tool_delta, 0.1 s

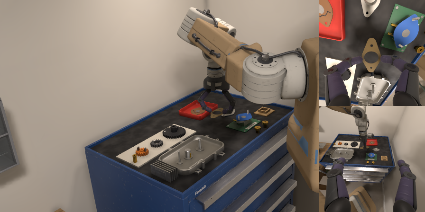R 437 310 1078, -64 50 59, 68 0 74, 126, tips 0 -74 146, 0 74 147. L 155 577 1244, 0 100 0, 90 0 -44, 39, tips 0 27 130, 0 -28 130. Base. Camera 634, -4 39 92, 100 10 0

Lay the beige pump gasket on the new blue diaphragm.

R500500500 L518530489500500511485t500497499i500505499 B500500500
